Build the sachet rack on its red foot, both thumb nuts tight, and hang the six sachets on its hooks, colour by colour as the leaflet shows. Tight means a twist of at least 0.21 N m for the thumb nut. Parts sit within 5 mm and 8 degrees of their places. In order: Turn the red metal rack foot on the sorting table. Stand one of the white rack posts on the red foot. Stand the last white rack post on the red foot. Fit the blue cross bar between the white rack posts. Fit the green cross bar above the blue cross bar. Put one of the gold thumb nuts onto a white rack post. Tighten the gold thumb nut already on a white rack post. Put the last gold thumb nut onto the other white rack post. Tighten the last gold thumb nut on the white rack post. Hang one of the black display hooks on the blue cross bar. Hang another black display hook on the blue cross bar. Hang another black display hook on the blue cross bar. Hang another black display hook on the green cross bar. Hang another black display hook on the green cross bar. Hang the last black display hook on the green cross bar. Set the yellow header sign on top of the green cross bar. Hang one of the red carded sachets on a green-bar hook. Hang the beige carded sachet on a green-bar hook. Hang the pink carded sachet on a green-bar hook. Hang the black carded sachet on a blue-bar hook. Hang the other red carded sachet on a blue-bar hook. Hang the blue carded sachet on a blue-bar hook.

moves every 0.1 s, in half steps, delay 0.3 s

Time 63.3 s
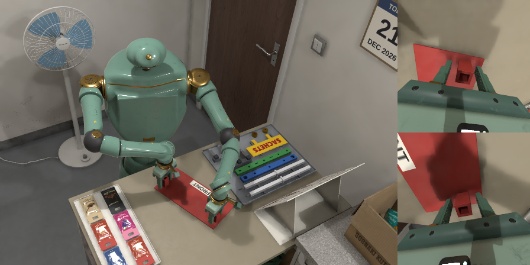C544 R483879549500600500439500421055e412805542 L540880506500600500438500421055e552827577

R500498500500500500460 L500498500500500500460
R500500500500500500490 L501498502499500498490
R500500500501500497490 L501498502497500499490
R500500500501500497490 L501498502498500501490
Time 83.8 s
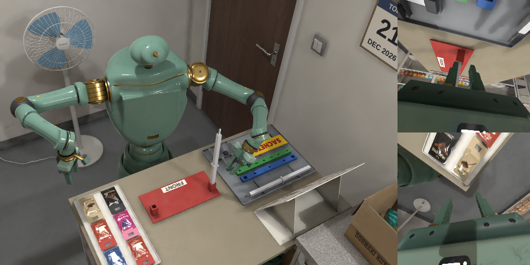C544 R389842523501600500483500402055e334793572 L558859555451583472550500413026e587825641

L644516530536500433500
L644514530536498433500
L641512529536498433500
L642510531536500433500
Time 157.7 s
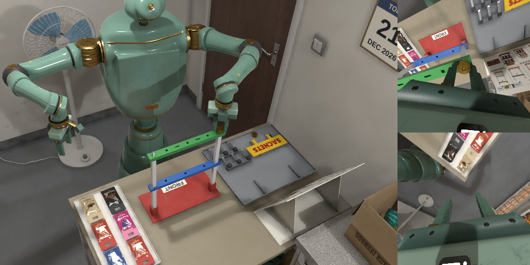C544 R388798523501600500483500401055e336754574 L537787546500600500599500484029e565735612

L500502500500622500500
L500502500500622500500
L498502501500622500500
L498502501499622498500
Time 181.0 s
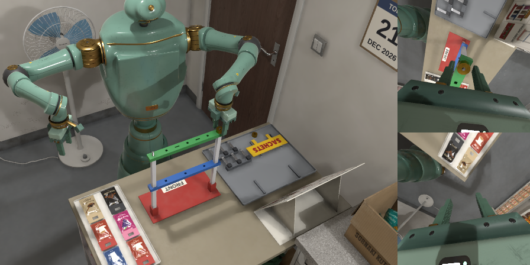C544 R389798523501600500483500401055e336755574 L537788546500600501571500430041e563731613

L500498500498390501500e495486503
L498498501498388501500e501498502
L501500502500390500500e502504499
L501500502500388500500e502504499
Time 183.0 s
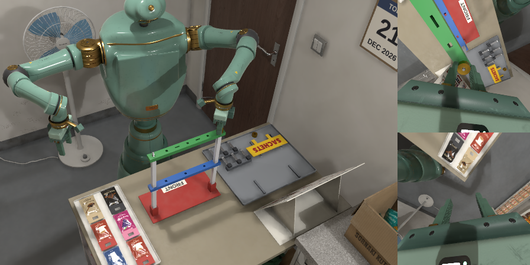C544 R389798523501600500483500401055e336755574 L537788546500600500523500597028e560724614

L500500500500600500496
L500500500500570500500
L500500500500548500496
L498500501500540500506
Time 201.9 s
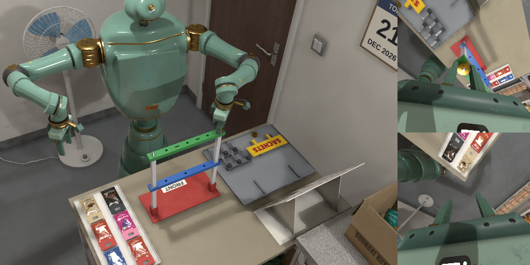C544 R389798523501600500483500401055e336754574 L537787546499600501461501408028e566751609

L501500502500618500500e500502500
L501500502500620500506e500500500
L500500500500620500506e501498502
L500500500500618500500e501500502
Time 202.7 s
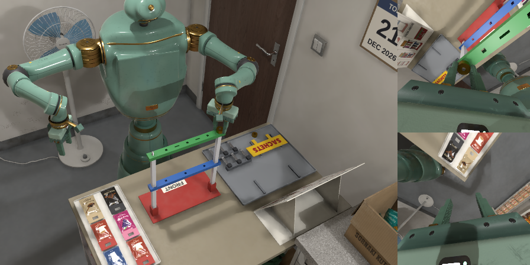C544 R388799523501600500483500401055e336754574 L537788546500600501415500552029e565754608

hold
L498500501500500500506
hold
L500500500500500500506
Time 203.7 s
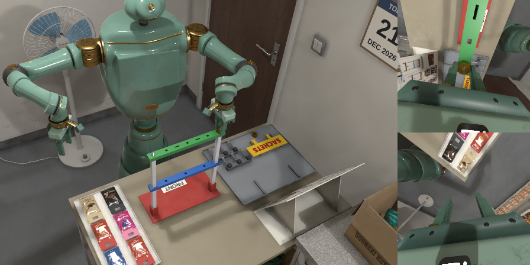C544 R389798523501600500483500401055e336754574 L537788546500600501454499589028e564758608

L501498502500410500500
L501498502500388500500
L501498502500386500500
L501498502500386500500
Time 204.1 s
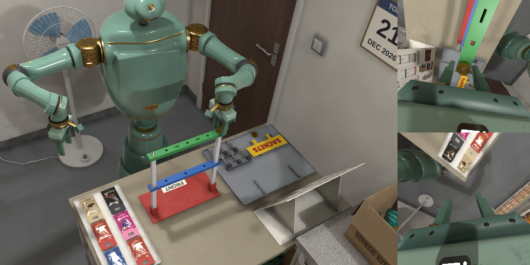C544 R388799523501600500483500401055e336754574 L537788546500600501435499576042e564757608

L501498502500384500500
L500498500500386500500
L500498500500386500500
L498498501500386500500
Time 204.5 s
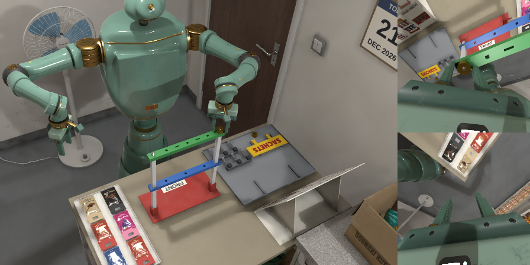C544 R388799523501600500483500401055e336754574 L537787547500600501400500503042e566749610

L501498502499384498500
L501498502499386498500
L501500502500386500500
L498500501500386500500
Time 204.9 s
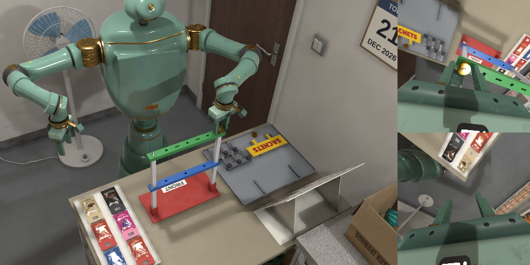C544 R388799523501600500483500401055e336754574 L537787546500600501431500427042e566742611

L498498501500386500500
L500498500500384500500
L501498502500384500500
L501498502500384500500e486462507
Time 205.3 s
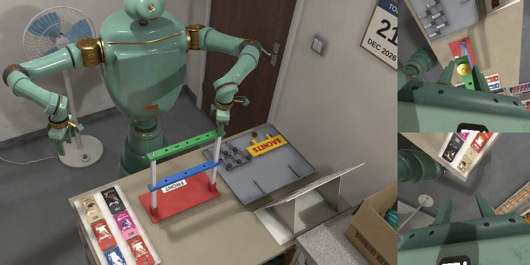C544 R389798523501600500483500401055e336754574 L537787546500600501507501400042e565735612

L501498502500386500500
L500498500500386500500
L500498500498392501496e492480502
L501498502500432500500
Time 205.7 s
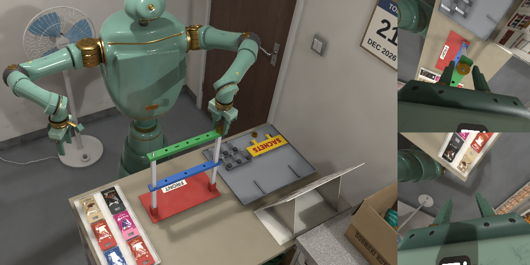C544 R389799523501600500483500401055e336754574 L537788547500600501579501439042e562728613

L501500502500476500496
hold
L498500501500500500496
hold
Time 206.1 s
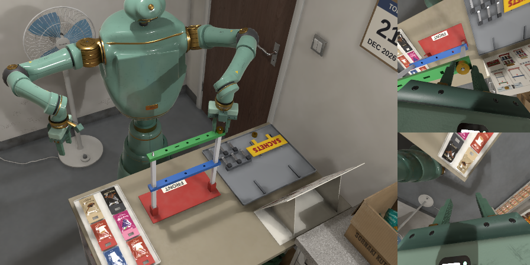C544 R388798523501600500483500401055e336754574 L537787547499600501600501496034e560723614

L501498502500502500496
hold
L501498502500508500496
L501498502500546500500
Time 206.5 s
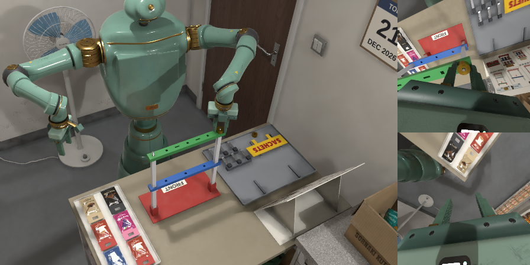C544 R388799523501600500483500401055e336754574 L537787546499600501600501497030e560723614

L501498502500588500500
L501500502500610500506
L500500500500614500506
L500500500500614500506
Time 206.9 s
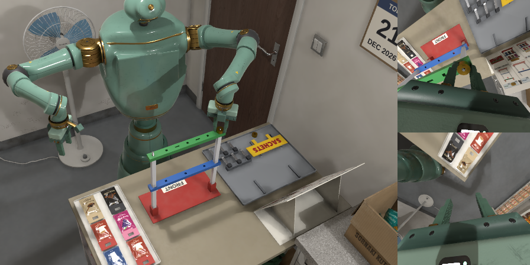C544 R388799523501600500483500401055e336754574 L537787547499600501597501474028e561724614

L501500502500462500500
L501500502500414500506
hold
hold
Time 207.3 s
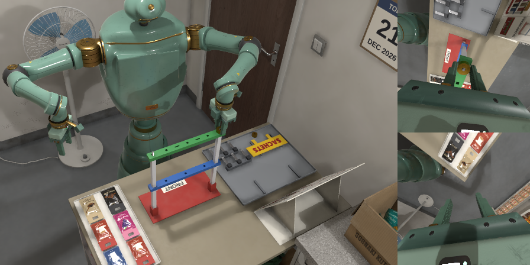C544 R389798523501600500483500401055e336754574 L537787546499600501555501416029e564732613

hold
L501498502500504500504
L499498503500510500500
hold
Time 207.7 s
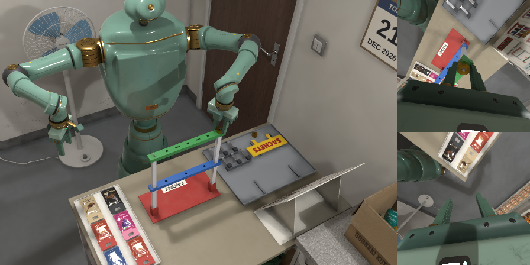C544 R388799523501600500483500401055e336754574 L537787546499600501582501443029e563729613

hold
hold
hold
hold
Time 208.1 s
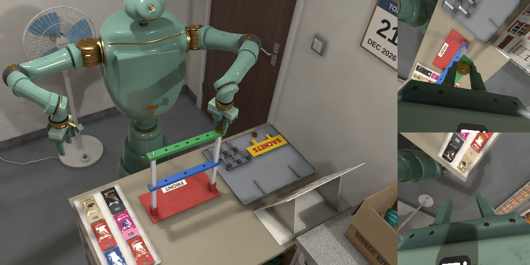C544 R388799523501600500483500401055e336754574 L537787547499600501580501440029e563729613

L500498500500510500500
L500498500500516500500
L501498502500512500500
L501498502500506500500
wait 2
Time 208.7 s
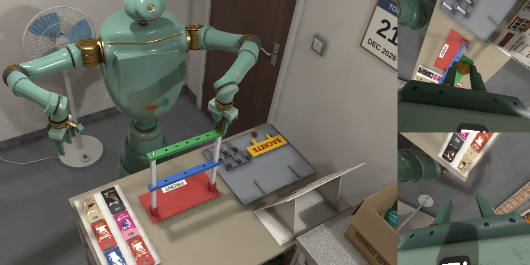C544 R389798523501600500483500401055e336754574 L537787546499600501576501435030e563730613

hold
L501498502500512500500
L501498502500522500500
L500498500500518500500
hold
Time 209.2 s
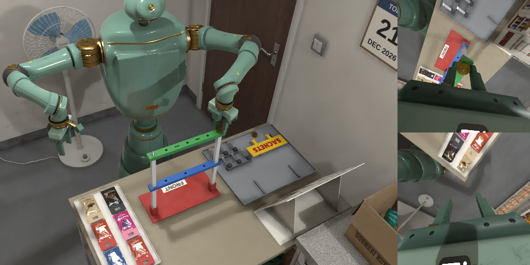C544 R388799523501600500483500401055e336754574 L537787547499600501575501433029e564730613

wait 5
L498498501
hold
hold
L497500499500500500515
L496500497500492500512
L497500499500452500500
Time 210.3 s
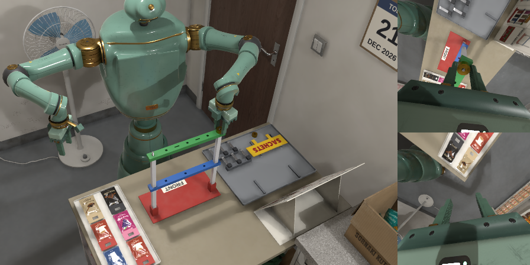C544 R389798523501600500483500401055e336754574 L537787547499600501568501426029e564731613

L498500501500408500500e487466504
L501498502499386498500
L501498502499380498500e487470504
L501498502500380500500e493484504
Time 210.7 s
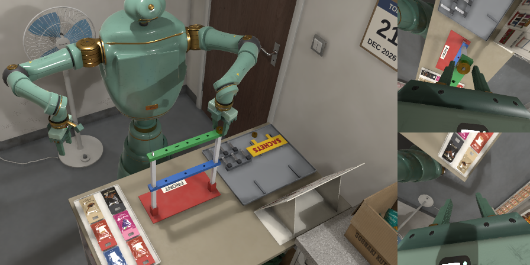C544 R388799523501600500483500401055e336754574 L537787546499600501577501436041e563730613

L500500500500382500500e498496501
L500500500500380500500e500500500
L501500502500380500500e503502501
L501498502500380500500e503504501
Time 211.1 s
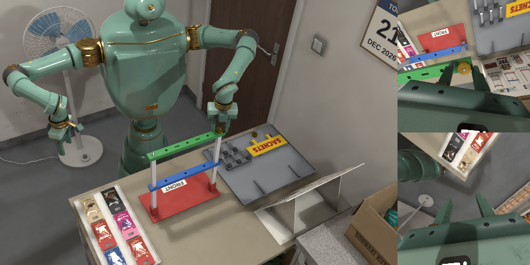C544 R388799523501600500483500401055e336754574 L537787546500600501599500516041e560724613

L498498501500380500500e503504501
L498500501500380500500
L500500500499390498496
L501498502499430498500
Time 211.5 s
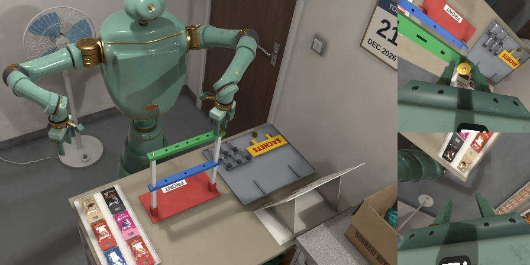C544 R388799523501600500483500401055e336754574 L537787546500600501551499586041e560724613

L499498503500472500496
hold
L502500499498500501496
hold
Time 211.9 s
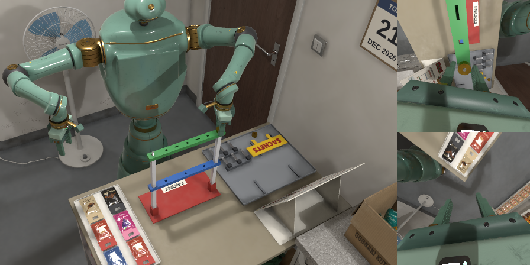C544 R388799523501600500483500401055e336754574 L537788546500600501480499598037e558721613

L500498500500502500496
hold
L499498503500508500496
L499498503500550500500
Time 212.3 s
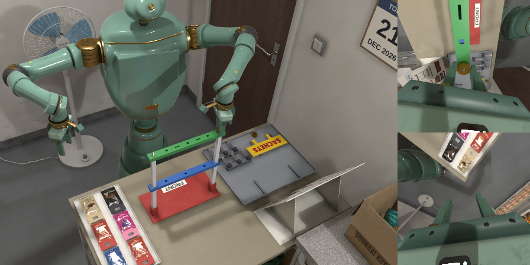C544 R388799523501600500483500401055e336754574 L537788546499600501478499598030e558721614

L500498500500596500500
L500500500500618500500
L500500500500620500500
L500502500500622500496
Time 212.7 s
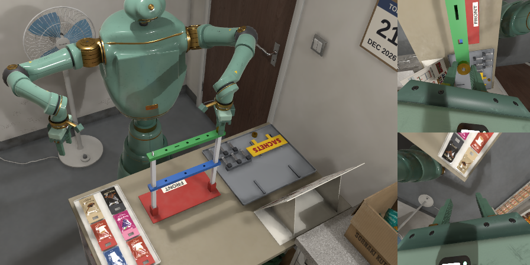C544 R388798523501600500483500401055e336754574 L537787546499600501492499600030e559722614

L500502500500618500500
L500502500500590500500
L498500501500560500500
L498500501500544500500
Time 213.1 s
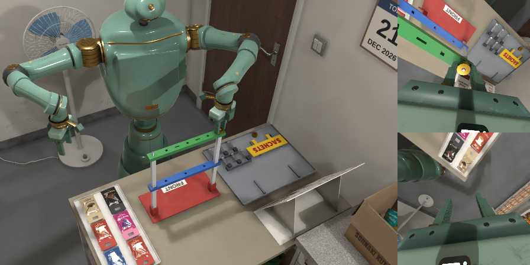C544 R389798523501600500483500401055e336754574 L537787546500600501571500571030e563729613

L498500501500542500500
L500500500500484500506
hold
hold
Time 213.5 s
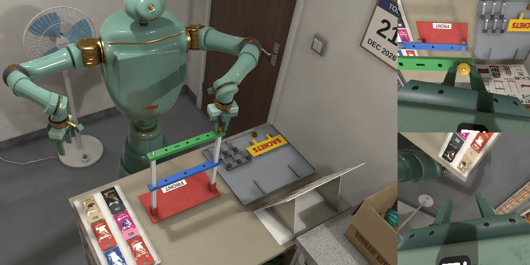C544 R389798523501600500483500401055e336754574 L537787546500600500595500531029e564734612

L499498503500500500506
hold
L498498501500504500504
L498498501500510500500
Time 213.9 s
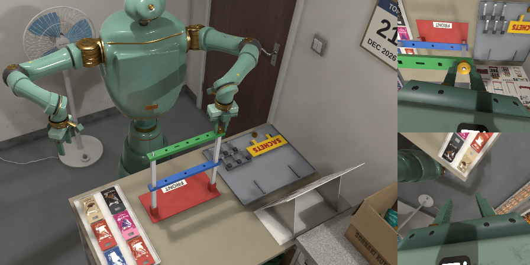C544 R388798523501600500483500401055e336754574 L537787546500600500594500534029e564733612

L499498503500512500500
hold
hold
hold
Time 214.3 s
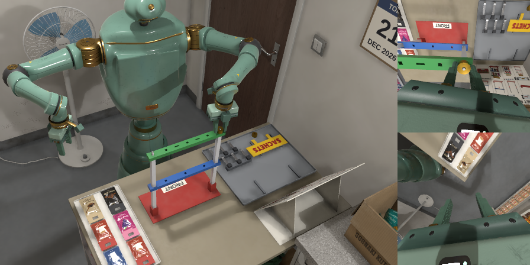C544 R389798523501600500483500401055e336754574 L537787546500600500595500531028e564733612

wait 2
L498498501500510500500
L498498501500516500500
hold
L500498500500506500500
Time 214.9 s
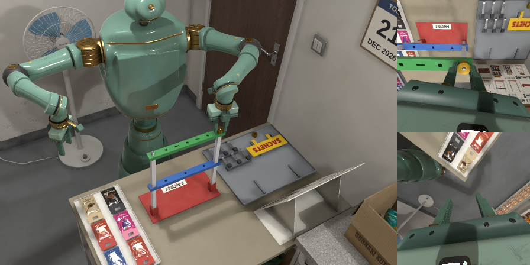C544 R389799523501600500483500401055e336754574 L537787546500600500596500529029e565734612

hold
hold
hold
L498498501500514500500
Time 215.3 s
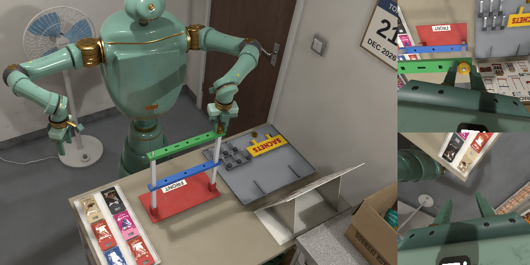C544 R389798523501600500483500401055e336754574 L537787546500600501597500523029e565734612

L498498501500524500500
L498498501500518500500
L498498501500508500504
hold
hold
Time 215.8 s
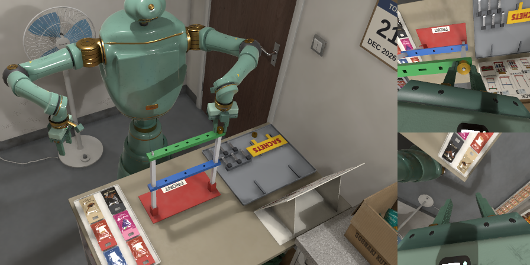C544 R389798523501600500483500401055e336754574 L537787546500600501598500518029e565735612

hold
L498500501500516500500
L499500503500526500500
L499500503500520500500
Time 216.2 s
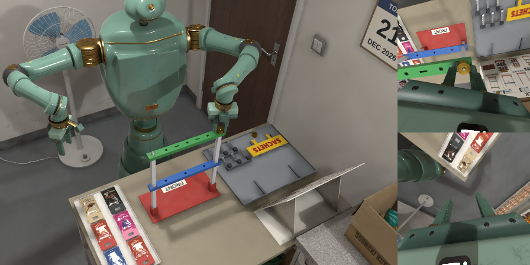C544 R389798523501600500483500401055e336754574 L537787546500600501599500512029e565735612

L500500500
hold
hold
hold
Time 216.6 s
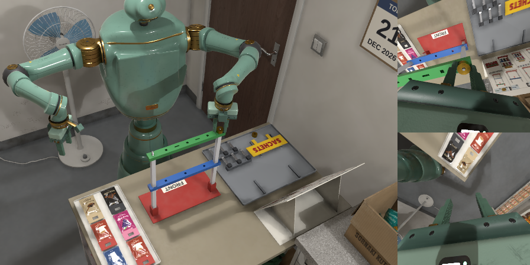C544 R389798523501600500483500401055e336754574 L537787546500600501600500501030e565736612

L499500503498502501515
L499500503498494501512
L501500502500456500500
L501498502500418500500
L500498500500396500500
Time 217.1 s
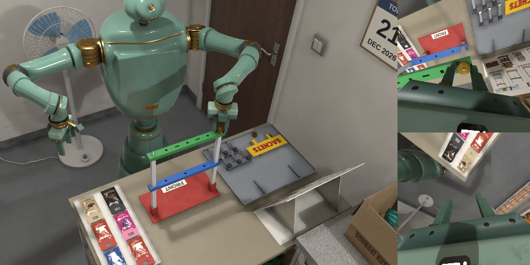C544 R388799523501600500483500401055e336754574 L537787546500600500600500500045e565736612

L500498500500394500500
L501498502500392500500
L501498502500392500500
L499498503500392500500
